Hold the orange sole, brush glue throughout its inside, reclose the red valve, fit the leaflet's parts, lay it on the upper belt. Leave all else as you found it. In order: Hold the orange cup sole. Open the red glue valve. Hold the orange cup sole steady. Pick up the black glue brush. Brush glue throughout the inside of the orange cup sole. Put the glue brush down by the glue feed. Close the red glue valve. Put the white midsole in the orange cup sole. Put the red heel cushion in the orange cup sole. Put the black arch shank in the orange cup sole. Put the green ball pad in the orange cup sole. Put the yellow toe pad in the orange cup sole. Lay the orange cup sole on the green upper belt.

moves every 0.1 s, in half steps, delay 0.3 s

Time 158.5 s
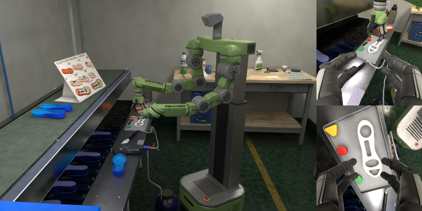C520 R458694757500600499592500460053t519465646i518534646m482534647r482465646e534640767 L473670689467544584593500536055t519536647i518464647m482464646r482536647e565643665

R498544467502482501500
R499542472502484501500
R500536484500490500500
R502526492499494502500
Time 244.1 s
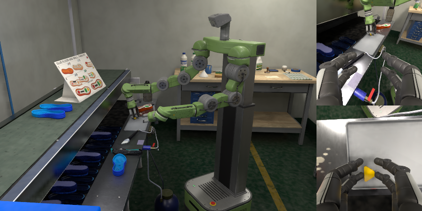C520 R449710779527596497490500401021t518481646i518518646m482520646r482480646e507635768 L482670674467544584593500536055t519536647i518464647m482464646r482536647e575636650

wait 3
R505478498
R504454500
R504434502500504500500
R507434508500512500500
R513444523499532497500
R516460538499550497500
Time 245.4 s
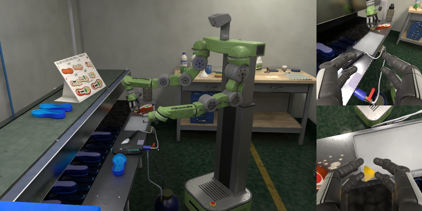C520 R450695783526596492469500405020t518481646i518517646m482520646r482480646e509629771 L482670674467543584593500536055t519536647i518464647m482464646r482536647e575636650

R518496546500564500500
R518498546500564500500
R517498548500564500500
R519498549500564500500
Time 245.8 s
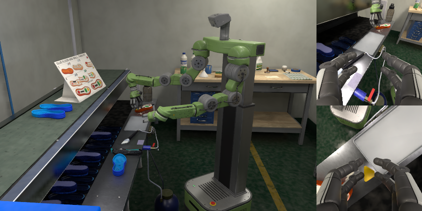C520 R453694793519596481429500429020t518481646i518517646m482520646r482480646e514629779 L482670674467544584593500536055t519536647i518464647m482464646r482536647e575636650

R520498547500564500500
R519498545500562500500
R517498544500562500500
R517498544500562500500
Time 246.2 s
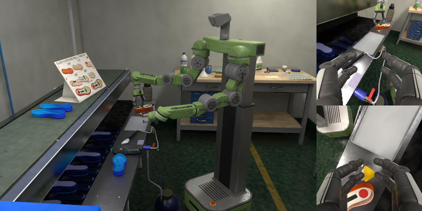C520 R456694803509596474405500468020t518481646i518517646m482520646r482480646e519629785 L482670674467544584593500536055t519536647i518464647m482464646r482536647e574636650

R519498545502564501500
R518498546502564501500
R518498546500564500500
R517498544500564500500e527514505
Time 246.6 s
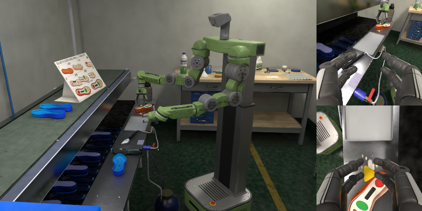C520 R459694813497596472401501513020t518481646i518517646m482520646r482480646e526630788 L482670674467544584593500536055t519536647i518464647m482464646r482536647e574636650

R517498544500564500500
R517498544502564501500
R516496543502562501500
R518498542500562500500
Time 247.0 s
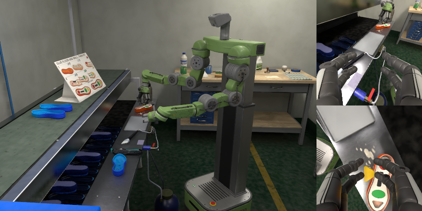C520 R462694822485596477417501556020t518481646i518517646m482519646r482480646e532632790 L482670674467544584593500536055t519536647i518464647m482464646r482536647e574636650

R517498544500562500500
R517498544502564501500
R516498543502564501500
R516498545502564501500
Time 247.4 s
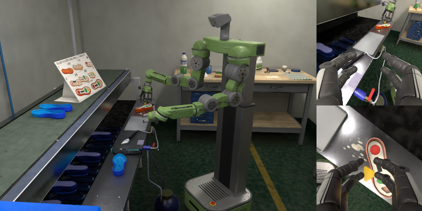C520 R465694832476596486451501587020t518481646i518517646m482519646r482480646e538633790 L482670674467544584593500536055t519536647i518464647m482464646r482536647e574636650

R515496544500564500500
R516498543500564500500
R516498543502566501500
R516498545502566501500
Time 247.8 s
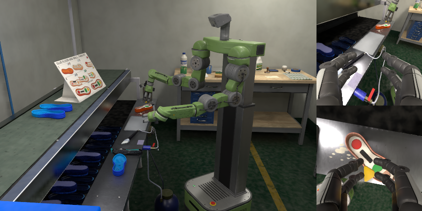C520 R467694842472596498495500600020t518481646i518517646m482519646r482480646e541634790 L482670674467544584593500536055t519536647i518464647m482464646r482536647e574636650

R515500544500562500500
R513506539500558500500
R511522526501542498500
R506532515503524499500
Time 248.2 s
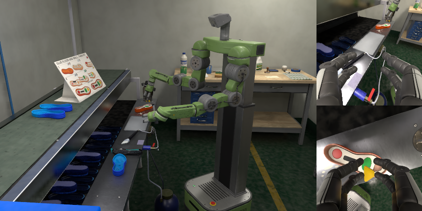C520 R470694851475596511541501591020t518481646i518517646m482519646r482480646e541633790 L482670674467544584593500536055t519536647i518464647m482464646r482536647e574636650

R504538505
R504530500502502501500
R503516499
R503506499
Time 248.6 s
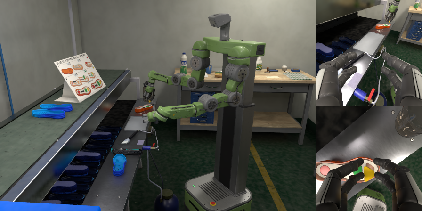C520 R472698858480596518567500574020t518481646i518517646m482519646r482480646e539633792 L482670674467544584593500536055t519536647i518464647m482464646r482536647e574636650

hold
hold
R503502499
R503506499
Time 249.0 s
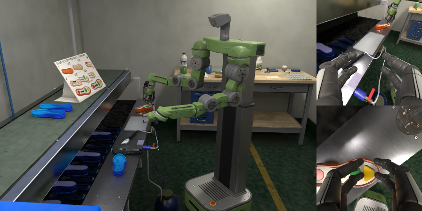C520 R472703858480596519568500574020t518481646i518517646m482519646r482480646e539634792 L482670674467544584593500536055t519536647i518464647m482464646r482536647e574636650

R503508499
R503506499
R504504497
hold
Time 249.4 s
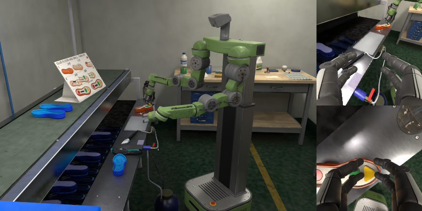C520 R472704858480596519567500574020t518481646i518517646m482519646r482480646e539635792 L482670674467544584593500536055t519536647i518464647m482464646r482536647e574636650

hold
hold
hold
R502498501
hold
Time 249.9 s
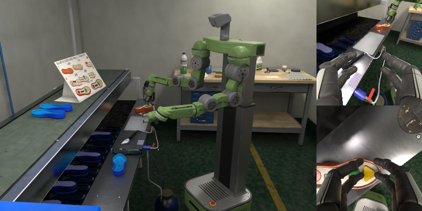C520 R472705858480596519567500574020t518481646i518517646m482519646r482480646e539635792 L482670674467544584593500536055t519536647i518464647m482464646r482536647e574636650

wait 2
Rm500498500
Rt500499500i500502501m500500501r500501500
Rt500497500i500505501m500502500r500498500
R503500499m500503500
Rm500503500r500498500
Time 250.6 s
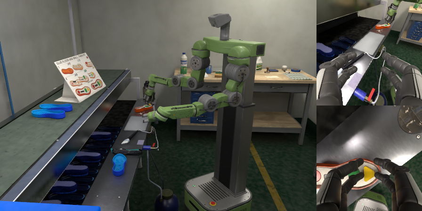C520 R472705858480596519567500574020t518481646i518517646m482519646r482480646e539635793 L482670674467544584593500536055t519536647i518464647m482464646r482536647e574636650

Rt500499500i500502500m500504500
Rm500504501
Rm500504501
R503498499m500504501
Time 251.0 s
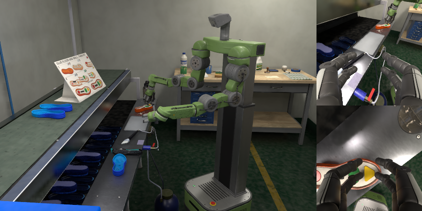C520 R472705858480596519567500574027t518478646i518521647m482520646r482478646e539635793 L482670674467544584593500536055t519536647i518464647m482464646r482536647e574636650

Rm500504501
R503490499500498500500m500505501
R503474499e500496500
R500462500496500495500m500502501e491488509
R496462500490500490500m500498500e473478524 Le498500499
R493466501485500485500
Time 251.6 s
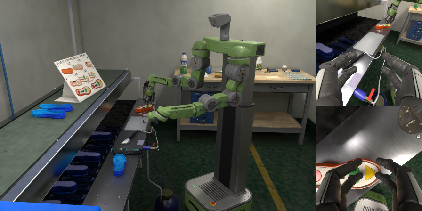C520 R472705858480596518567500574029t518478646i518522647m482523646r482478646e539635793 L482670674467544584593500536055t519536647i518464647m482464646r482536647e574636650

R496476500485500485500
R497482501490500490500
hold
hold
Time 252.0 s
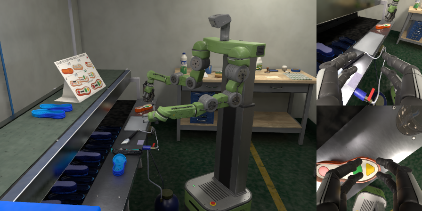C520 R472698858486598513567500574029t518478646i518522647m482524647r482478646e535631796 L482670674467543584593500536055t519536647i518464647m482464646r482536647e574636650

R504496497500500500500
hold
R503498499
R502500496500494500500t500494500i500506500m500505500r500494500
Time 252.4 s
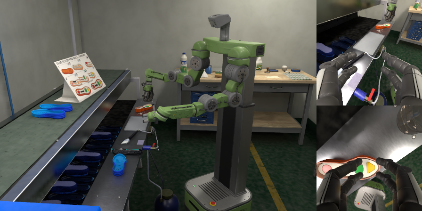C520 R471696858491599508567500574029t518478646i518522647m482523647r482478646e532627799 L482670674467544584593500536055t519536647i518464647m482464646r482536647e574636650

R501498494501484503500t500488500i500511500m500511500r500488500
R500498488501472507500t500484500i500516500m500516500r500484500
R499498486500462509500t500483500i500518500m500518500r500482500
R498500483499456511500t500482500i500519500m500519500r500481500
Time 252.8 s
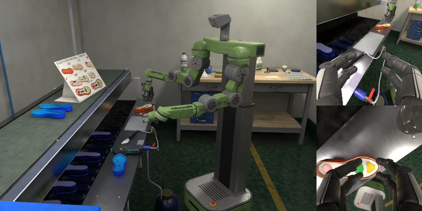C520 R471696858491599508566500575031t518477646i518523647m482524647r482477647e532627799 L482670674467544584593500536055t519536647i518464647m482464646r482536647e574636650

R494498481499452511500i500514500
R494500481499452511500
R494500481499452511500
R496500482498452512500
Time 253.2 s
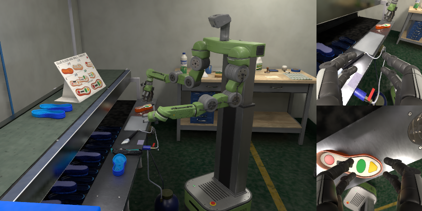C520 R470696855484599505545503589071t518456647i518543647m482543647r482457647e535629798 L482670674467544584593500536055t519536647i518464647m482464646r482536647e574636650

R495500484498452512500
R496500482499452511500
R494498481499452511500
R494498481499452511500
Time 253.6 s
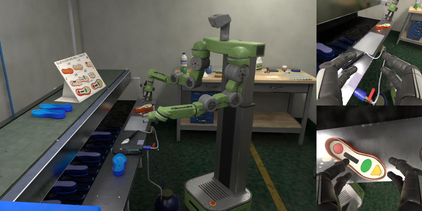C520 R468696851476597497511506599086t518449646i518551647m482551647r482449647e537631797 L482670674467544584593500536055t519536647i518464647m482464646r482536647e574636650

R493500483500452513500
R493500483500452513500
R496500482499452511500
R495498484499452511500
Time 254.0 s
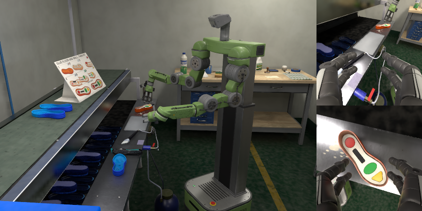C520 R466697848471595487476506597086t518449646i518551647m482551647r482449647e537632799 L482670674467544584593500536055t519536647i518464647m482464646r482536647e574636650

R495498484499454511500
R495498484500460509500
R496498486499470506500
R499498493500480504500
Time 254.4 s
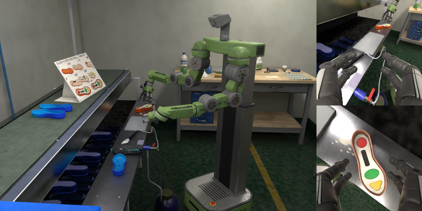C520 R465697844470592476444503583086t518449646i518551647m482551647r482449647e535632802 L482670674467544584593500536055t519536647i518464647m482464646r482536647e574636650

hold
R504498497
hold
hold
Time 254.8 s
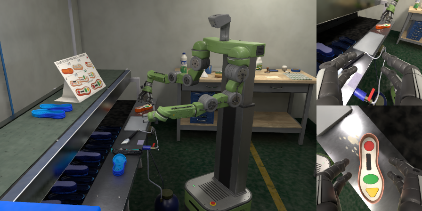C520 R463697841472591469426500568086t518449646i518551647m482551647r482449647e533630804 L482670674467544584593500536055t519536647i518464647m482464646r482536647e574636650

R503518499e495494504 Le496488498
R504536500
R504546500
R506544501
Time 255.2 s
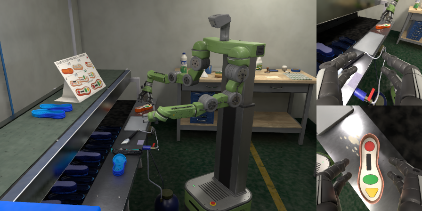C520 R463697841472591469426500567086t518449646i518551647m482551647r482449647e533630804 L482670674467544584593500536055t519536647i518464647m482464646r482536647e574636650

R504534500
R503524499
R504514497
hold
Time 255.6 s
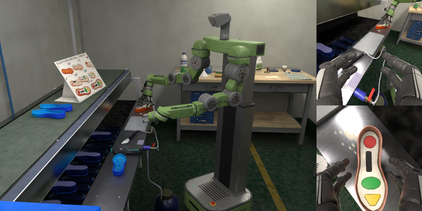C520 R464707841472591468426501567086t518449646i518551647m482551647r482449647e532632805 L482670674467544584593500536055t519536647i518464647m482464646r482536647e574635650

hold
hold
Rt500508500i500495500m500496500r500506500
Rt500513500i500489500m500490500r500511500
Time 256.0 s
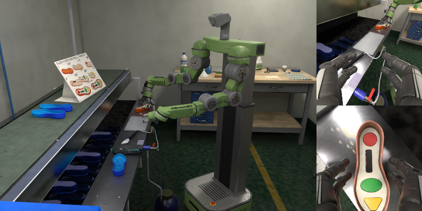C520 R464710841472591469426500567086t518449646i518551647m482551647r482449647e532633805 L482670674467544584593500536055t519536647i518464647m482464646r482536647e574635650

Rt500512500i500489500m500489500r500512500
Ri500488500m500489500r500512500
Rt500505500i500489500m500502500r500499500
Rt500504500i500495500r500499500
Rt500504500i500495500
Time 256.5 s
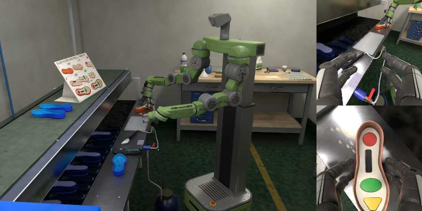C520 R464710841472591469426500567064t518461647i518541647m482544647r482458647e532633805 L482670674467544584593500536055t519536647i518464647m482464646r482536647e574635650

Rt500501500i500498500m500500499r500501500
Rt500502500i500494499m500495500r500505500
hold
Rt500503500m500496500
Rt500503499
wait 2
R503476499
R503454499
R501436498
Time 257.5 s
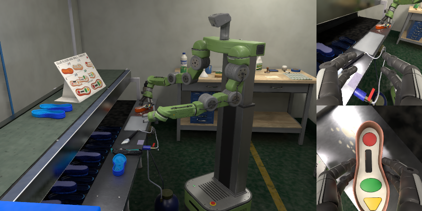C520 R464710841472591469426500567055t518465646i518535647m482544647r482458647e532633805 L482670674467544584593500536055t519536647i518464647m482464646r482536647e574635650

R501432494500502500500
R500426488500506500500e508486486
R498422478498510499500e510498478
R492416464497520501500e514502466 Le497500501
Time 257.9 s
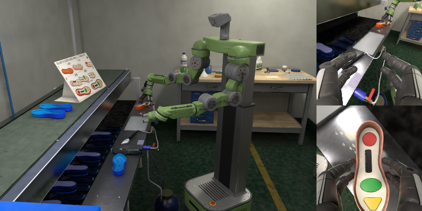C520 R464703841472591469426500567055t518464646i518535647m482544647r482458647e533631804 L482670674467544584593500536055t519536647i518464647m482464646r482536647e574635650

R487414449497528501500
R484412441500532500500
R484412437500534500500
R484412437498534499500
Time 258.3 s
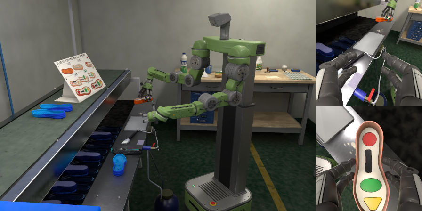C520 R463687837469591472432500573055t518464646i518535647m482544647r482458647e535630799 L482670674467544584593500536055t519536647i518464647m482464646r482536647e574635650

R482412436497534501500
R482412438497534501500e503482461
R482412438498534499500e496492466 Le498500499
R483412439498534499500e488498471 Le498496499
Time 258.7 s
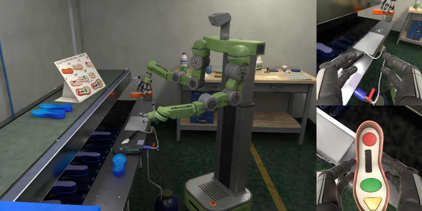C520 R459669825463591480452499588055t518464646i518535647m482544647r482458647e540627788 L482670674467543584593500536055t519536647i518464647m482464646r482536647e574635650

R482410436500536500500
R482410436500536500500
R482410436498534499500
R484412437497534501500
